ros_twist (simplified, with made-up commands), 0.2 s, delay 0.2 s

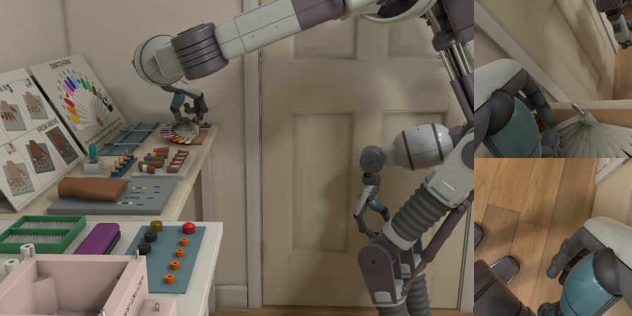R 166 -155 446, -62 -13 -77, 75 17 -63, 37, tips 21 29 153, 30 87 155, 6 87 154. L 740 152 822, 1 -9 -100, 41 91 -8, 0, tips 24 -43 133, 27 -71 135, 9 -55 86. Base. Camera -383 1488 1204, 55 -79 -28, -82 -57 -2

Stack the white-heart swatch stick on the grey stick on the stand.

right_twist: {linear: {x: 0.000, y: 0.000, z: 0.000}, angular: {x: 0.00, y: 0.00, z: 0.00}}
right_gripper: {position: 0.037}
right_thumb: {thumb_x: 0.000, thumb_y: 0.000, thumb_z: 0.000}
right_index: {index_x: 0.000, index_y: 0.000, index_z: 0.000}
right_middle: {middle_x: 0.000, middle_y: 0.000, middle_z: 0.000}
left_twist: {linear: {x: 0.005, y: 0.006, z: 0.106}, angular: {x: 0.00, y: 0.00, z: 0.07}}
left_gripper: {position: 0.000}
left_thumb: {thumb_x: -0.001, thumb_y: -0.001, thumb_z: 0.005}
left_index: {index_x: -0.005, index_y: -0.013, index_z: 0.000}
left_middle: {middle_x: 0.000, middle_y: 0.000, middle_z: 0.018}
cmd_vel: {linear: {x: 0.000, y: 0.000}, angular: {z: 0.00}}
